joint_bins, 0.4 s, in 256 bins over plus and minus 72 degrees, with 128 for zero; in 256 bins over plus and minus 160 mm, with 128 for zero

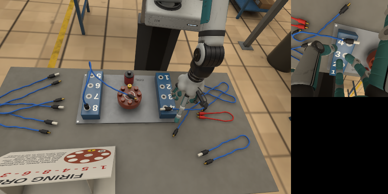R joints -8 30 110 -1 41 135, 553 72 974, -1 -1 -100, -59 -81 1, 27, tips 0 -21 147, 113 -36 129, 13 17 147, -13 17 147, -113 -36 129. Torso joints 755. Base. Camera 926 -144 1537, -54 9 -84, -2 99 12

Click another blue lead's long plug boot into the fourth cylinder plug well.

129 131 128 129 124 175 44 128 128 128 128 128 128 128 128 128 128 128 128 128 128 128 128 128 128 128
